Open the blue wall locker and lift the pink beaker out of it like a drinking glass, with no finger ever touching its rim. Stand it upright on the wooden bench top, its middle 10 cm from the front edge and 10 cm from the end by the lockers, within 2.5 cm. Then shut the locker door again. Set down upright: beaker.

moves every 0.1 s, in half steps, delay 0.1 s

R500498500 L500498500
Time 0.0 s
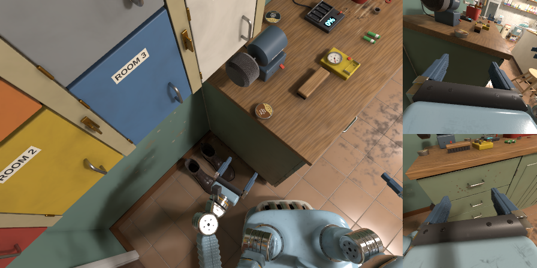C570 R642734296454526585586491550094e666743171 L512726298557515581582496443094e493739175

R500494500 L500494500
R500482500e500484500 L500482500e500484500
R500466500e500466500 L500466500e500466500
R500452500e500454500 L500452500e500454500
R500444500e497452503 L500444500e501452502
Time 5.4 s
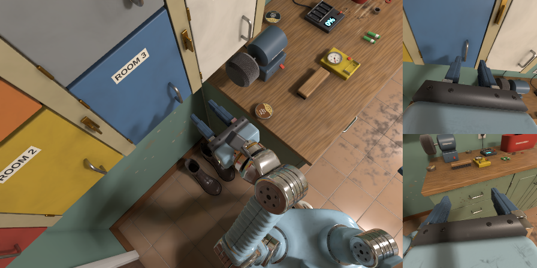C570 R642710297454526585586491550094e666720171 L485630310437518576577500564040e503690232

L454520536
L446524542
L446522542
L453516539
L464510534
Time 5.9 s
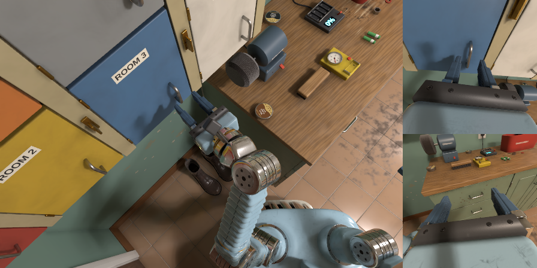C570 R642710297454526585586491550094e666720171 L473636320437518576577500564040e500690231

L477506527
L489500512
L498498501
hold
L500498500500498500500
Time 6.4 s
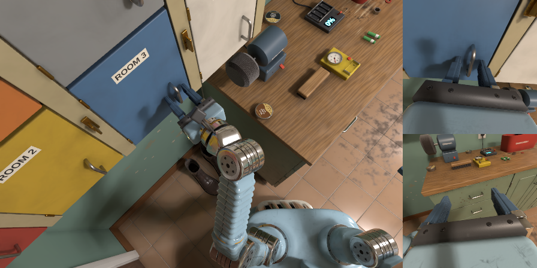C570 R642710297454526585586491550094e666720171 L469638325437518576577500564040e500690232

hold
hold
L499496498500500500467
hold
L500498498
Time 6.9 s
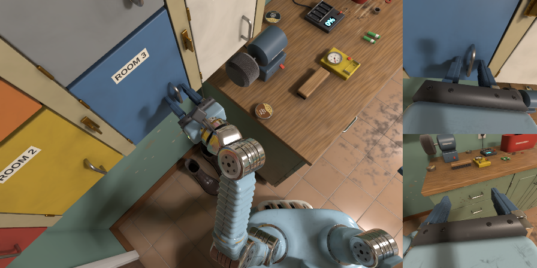C570 R642710297454526585586491550094e666720171 L468637325436518575576500565029e501690233

hold
hold
hold
L499498496500502500497
L511498480502508500505
L523500460503514503500
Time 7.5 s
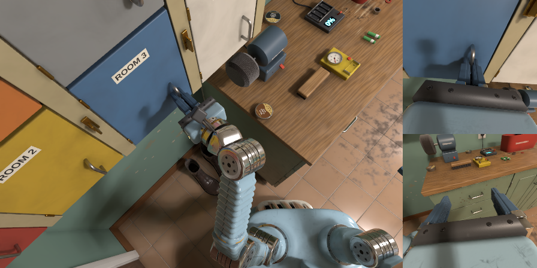C570 R642710297454526585586491550094e666720171 L469637325438518576577500563008e499691230

L529498437505522503500
L528498423503528503500
L523498411504530501500
L511498408506530501500e449540425
L501498407508530502500
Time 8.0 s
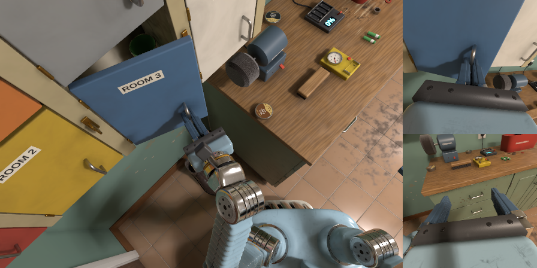C570 R642710297453526585586491550094e666720171 L477637304460512591591500540008e489698209

L488498410506528501500
L477498413506528500500
L468498417506530500500
L456496421506530500500
L449496427507528498500
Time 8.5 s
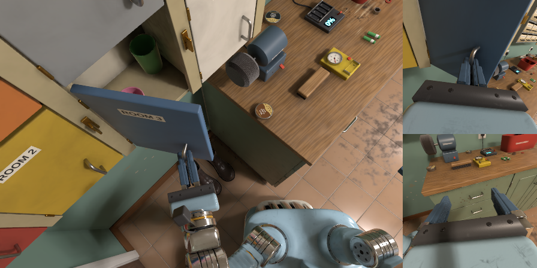C570 R642710296453526585586491550094e666720171 L473637283484506599599501515008e476710199

L440496437507526498500
L438496445507526498500
L444496461505522497500
L459498475505516497500
L478498490
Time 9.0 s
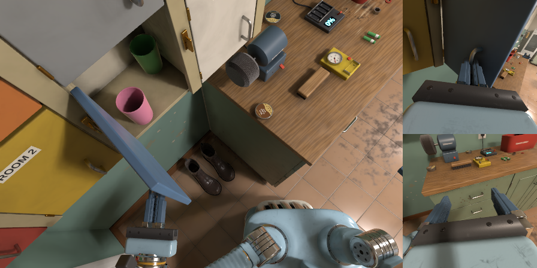C570 R642710296454526585586491550094e666719171 L459637267509501600600501491008e469714203

hold
L498498501499500498500
hold
hold
L501498504499500498516
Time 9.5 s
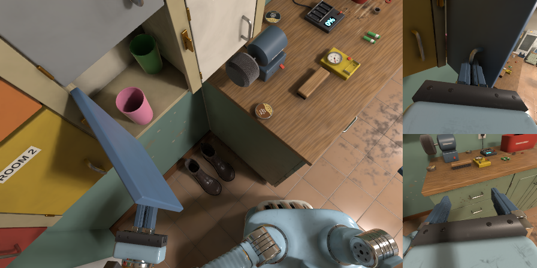C570 R642710296454526585586491550094e666720171 L457637266511500599599501489008e469714204

hold
hold
hold
L501498496
L500498475
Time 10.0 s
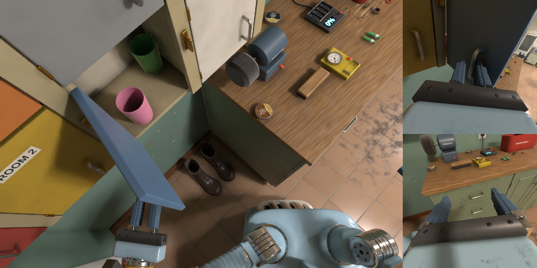C570 R642710296454526585586491550094e666719171 L457637267511500599599500489024e469714204

L502498451500496500500
L524498438500488500500
L548502440500478500500
L569504458500470500500
L577504481500466500500
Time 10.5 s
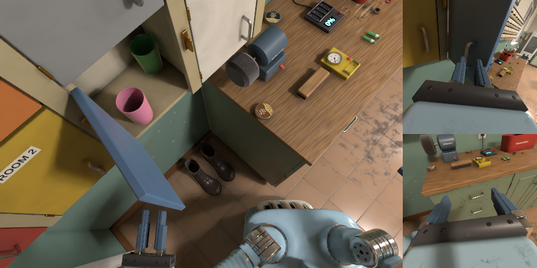C570 R642710296454526585586491550094e666719171 L465638253496500600600500504024e473717191

L581504513500464500500
L576506540498462500500
L573506562498462500500
L567506575500464500500
L557506585500464500500
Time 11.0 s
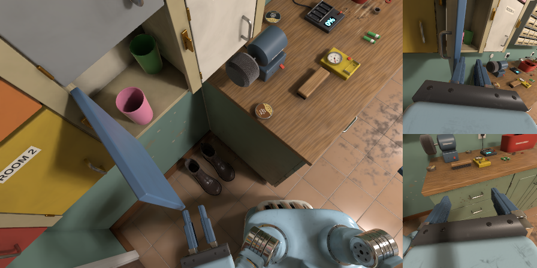C570 R642710296454526585586491550094e666719171 L484640262464500593593500536024e488711182

L539506589500464500500
L515506595500464500500
L487506598500466500500
L461504597500470500500
L440504590500476500500
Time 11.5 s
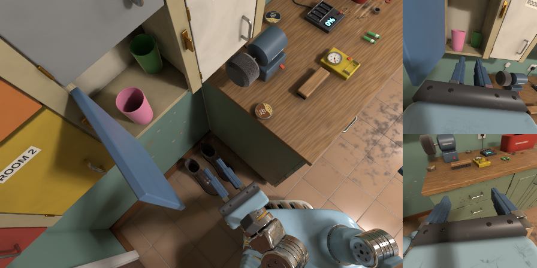C570 R642710296454526585586491550094e666719171 L488642286436501577577500564024e502698194

L430504581500480502500
L428502572501484502500
L440502557502486500500
L457500539500490500500
L479498519
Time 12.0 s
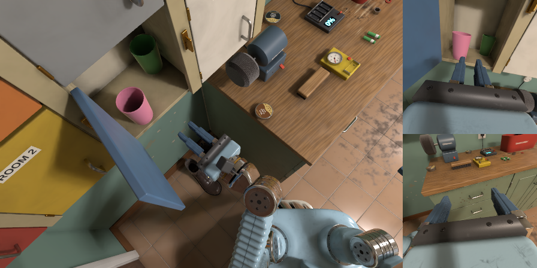C570 R642710297454526585586491550094e666720171 L472643306424501565565500576024e502692208

hold
hold
hold
hold
hold
L479498509500492500540
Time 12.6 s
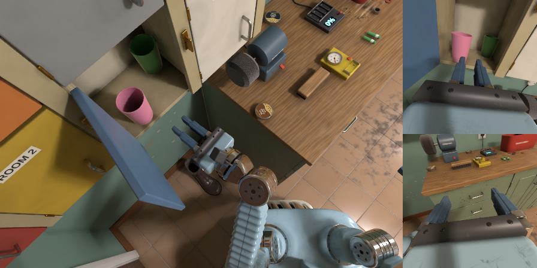C570 R642710297454526585586491550094e666719171 L470643307424500564564500576024e502692208

L458500520500484500540
R500498500 L438504532500478500540
L430502532502476500540
L437502527502478500536
L454500519500484500500
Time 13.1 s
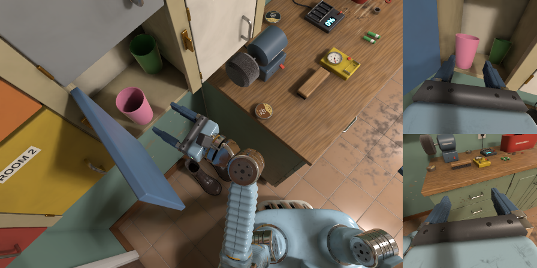C570 R642710297454526585586491550094e666720171 L456644314414500551551500586080e502690221

L477498511
L493496502
hold
hold
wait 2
L482498508500494500500
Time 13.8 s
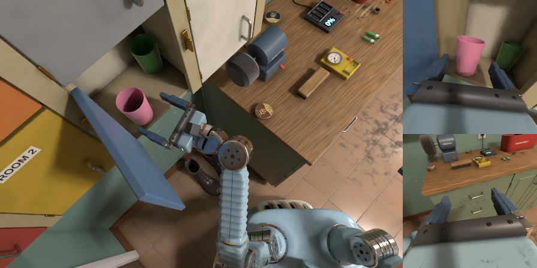C570 R642710296454526585586491550094e666720171 L452644316412500547547500588094e502690224

L463498515500488500500
L445498523500484500500
L438496523502484500500
L445498521502488500500
L460498512500492502500
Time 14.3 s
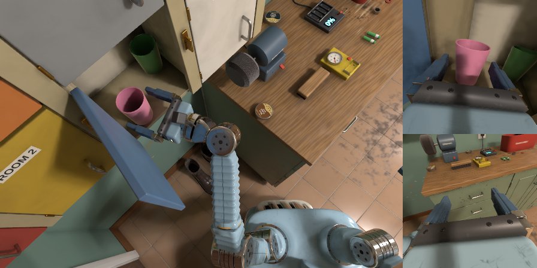C570 R642710297454526585586491550094e666720171 L439644322407501536536500593094e500691237

L478496505
hold
L500496498
hold
L500498498500500500467
hold
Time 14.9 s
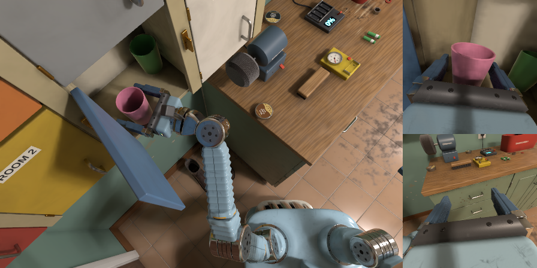C570 R642710297454526585586491550094e666720171 L436644322406500534534500594093e499691239

hold
hold
hold
hold
L502494499500502500500
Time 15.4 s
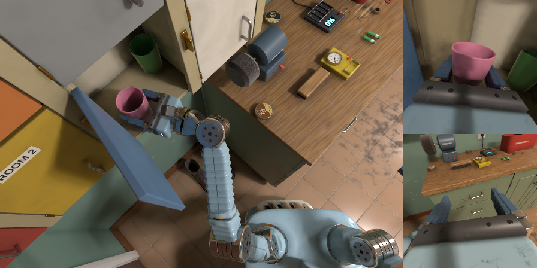C570 R642710297454526585586491550094e666720171 L436644322406500534534501594069e499691239

L517484496502506500500
L539474493502512500500
L571476489500522500500
L596486488500532500500
L608494489500536500500
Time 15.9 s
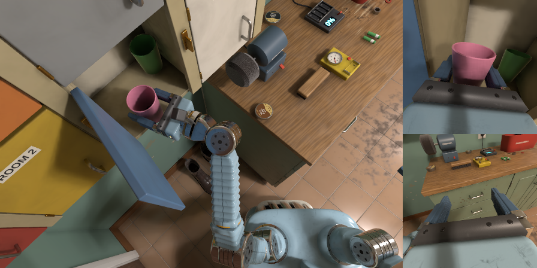C570 R642710297454526585586491550094e666720171 L450640321412499548548500588069e501690230

L611498493499536498500
L612504500499536498500
L613510504500536500500
L609520509500534500500
L610528514498534500500
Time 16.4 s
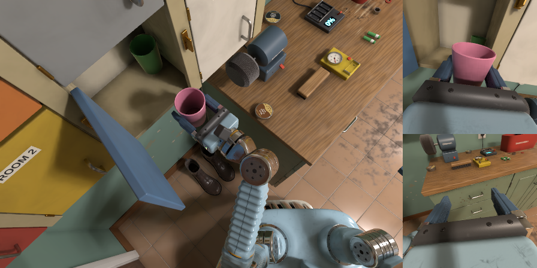C570 R642710296454526585586491550094e666720171 L480642321432499574574500568069e502691217

L607536517498534500500
L605542519500534498500
L604546523500532498500
L602548522498532500500
L599552523498532500500e501502488
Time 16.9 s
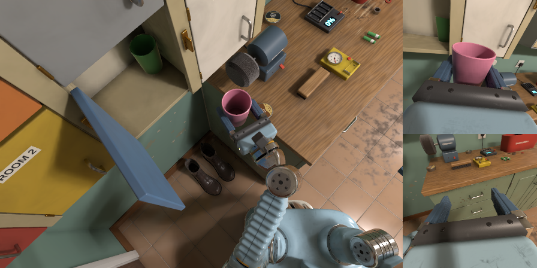C570 R642710297454526585586491550094e666720171 L511655326459500591591500541069e501692211

L595552522500530500500
L595556522500528500500
L593558522498528500500
L592562521498528500500
L588564520500528500500
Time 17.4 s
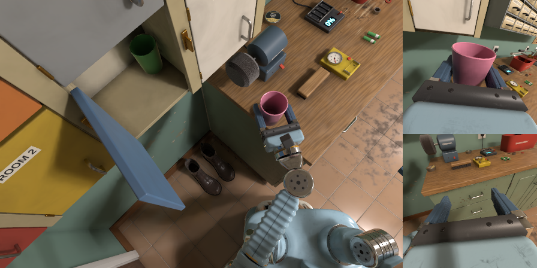C570 R642710296454526585586491550094e666720171 L536672332484500599599500516069e501692211

L586568520500526500500
L584570519500526500500
L580572518500526500500
L578574518498524500500
L574576517498522500500
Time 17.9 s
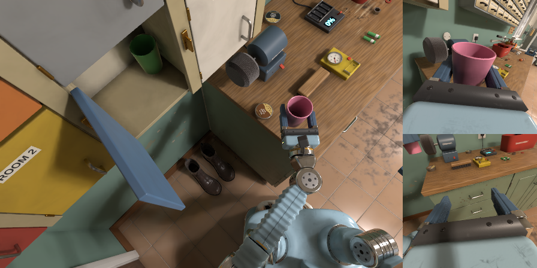C570 R642710296454526585586491550094e666720171 L556689337505500600600500495069e501691218

L570580516500522500500
L562584514500520500500
L553582512500516500500
L537568508500512500500
L522548504
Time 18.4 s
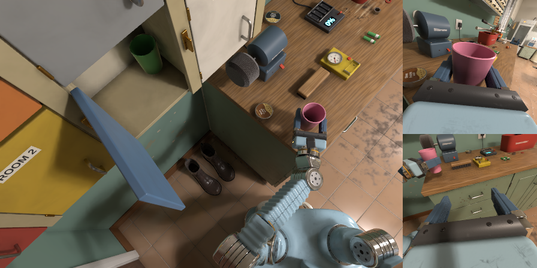C570 R642710297454526585586491550094e666720171 L572711340520500598598500480069e503689231

L508524500500504500500
hold
hold
hold
L498498500
L498502500
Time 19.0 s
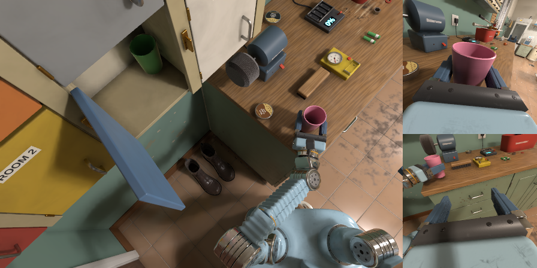C570 R642710297454526585586491550094e666720171 L573714340522500597597500478069e503689233

L498508500
L498510500
L498508500
L498508500
L500508498
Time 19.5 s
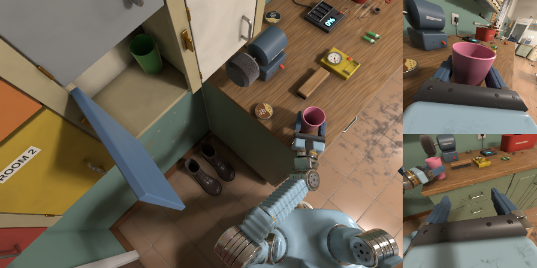C570 R642710297454526585586491550094e666720171 L573717341522500598598500478069e503689234

L500510498
L498498500
L498496500498500500504
hold
hold
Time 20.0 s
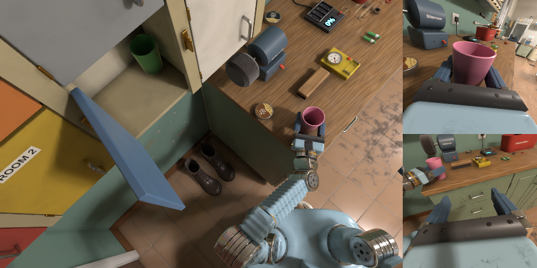C570 R642710297454526585586491550094e666720171 L573718340522500598598500478068e503689234

L500496500
hold
L500498500500500500521
hold
hold
hold
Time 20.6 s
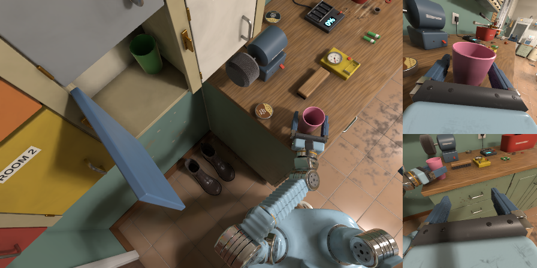C570 R642710297454526585586491550094e666720171 L573717341522500598598500478089e504689234

L496496491
L494494476
L491490456
L485486438
L479482429
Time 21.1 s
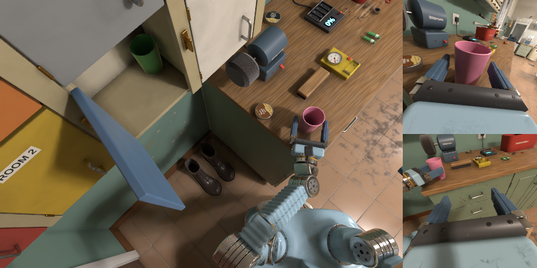C570 R642710297454526585586491550094e666720171 L571716332522500598598500478089e502690224

L472478431
L469476443
L473478460
L479482476
hold
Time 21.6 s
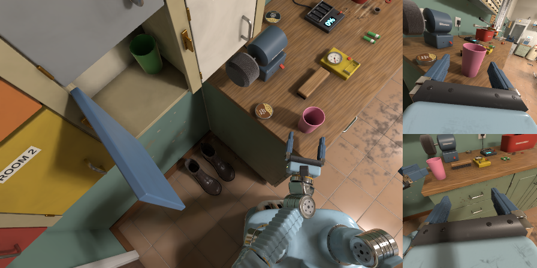C570 R642710296454526585586491550094e666720171 L564711318522500598598500478089e498695204

L496496499
hold
hold
L481484485498498500460
L462470470498498501460
L441458456496496501460
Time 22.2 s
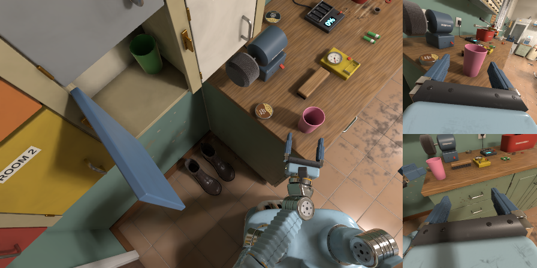C570 R642710297454526585586491550094e666720171 L561709317521501598598500479077e498698197

L430450449494494500460e510552395
L425436437494494500460e465562427
L420434434493496502460e415568470
L412438432491496502500e398568494
L409436429489496501500e413562502
